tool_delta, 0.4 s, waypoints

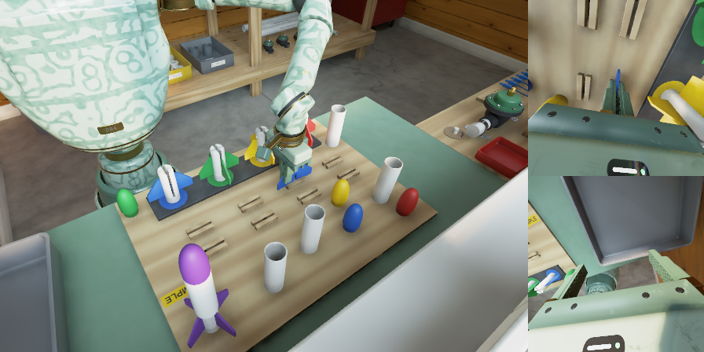R -475 371 253, 0 100 0, -90 0 -43, 110. L 60 567 555, 0 100 1, -56 -1 83, 3. Base. Camera 620, 1 71 70, 100 -1 0

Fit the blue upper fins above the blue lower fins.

R500500500 L505502431500500497497 B500500500
